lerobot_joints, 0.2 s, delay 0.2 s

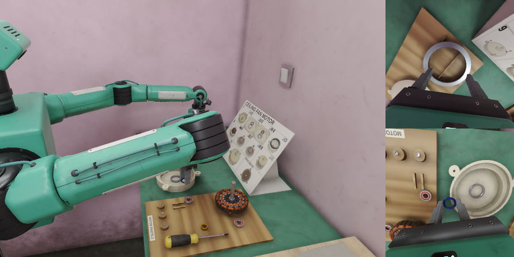R joints 105 14 -117 93 -75 67 -107, 575 -8 66, 0 0 -100, 0 100 0, 33. L joints 89 26 -91 47 -89 88 -144, 796 290 97, 0 0 -100, 26 -97 0, 85. Torso joints 624. Base. Camera 207 -744 651, 43 80 -41, 88 -47 2
{"right_j1.pos": 105.2, "right_j2.pos": 14.1, "right_j3.pos": -116.9, "right_j4.pos": 93.5, "right_j5.pos": -75.4, "right_j6.pos": 66.5, "right_j7.pos": -107.2, "right_grip.pos": 30, "left_j1.pos": 89.4, "left_j2.pos": 25.7, "left_j3.pos": -91.4, "left_j4.pos": 46.9, "left_j5.pos": -89.1, "left_j6.pos": 88.2, "left_j7.pos": -144.0, "left_grip.pos": 77, "t1.pos": 624.1, "forward.pos": 0.0, "left.pos": 0.0, "turn_left.pos": 0.0}

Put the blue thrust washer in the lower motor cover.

{"right_j1.pos": 102.8, "right_j2.pos": 4.1, "right_j3.pos": -115.0, "right_j4.pos": 85.7, "right_j5.pos": -74.3, "right_j6.pos": 67.2, "right_j7.pos": -104.3, "right_grip.pos": 25, "left_j1.pos": 89.4, "left_j2.pos": 25.7, "left_j3.pos": -91.4, "left_j4.pos": 47.0, "left_j5.pos": -89.1, "left_j6.pos": 88.2, "left_j7.pos": -144.0, "left_grip.pos": 77, "t1.pos": 624.4, "forward.pos": 0.0, "left.pos": 0.0, "turn_left.pos": 0.0}
